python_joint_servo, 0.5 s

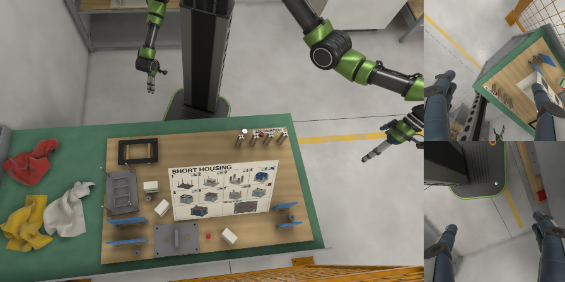R joints 1 -28 84 0 -96 -1, 128 -220 762, 0 0 -100, 100 0 0, 126, tips 0 -75 146, 12 74 147, -12 74 147. L joints 61 60 50 41 -107 107, 463 773 1257, -5 -5 -100, 90 -45 -3, 126, tips 0 75 145, 12 -74 147, -12 -74 147. Torso joints 816. Base. Camera 994 274 2075, -41 -5 -91, -27 96 7
right.servo_j([0.013, -0.490, 1.461, -0.008, -1.668, -0.012])
right.gripper.move(0.126)
right.move_thumb(0.000, -0.075, 0.146)
right.move_index(0.012, 0.074, 0.147)
right.move_middle(-0.012, 0.074, 0.147)
left.servo_j([1.062, 1.045, 0.872, 0.710, -1.861, 1.875])
left.gripper.move(0.126)
left.move_thumb(0.000, 0.075, 0.145)
left.move_index(0.012, -0.074, 0.147)
left.move_middle(-0.012, -0.074, 0.147)
torso.move(0.816)
base.move(0.000, 0.000, 0.000)

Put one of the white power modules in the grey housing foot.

right.servo_j([0.016, -0.489, 1.460, -0.010, -1.668, -0.014])
left.servo_j([1.061, 1.045, 0.873, 0.708, -1.861, 1.876])
base.move(0.011, 0.017, -0.282)
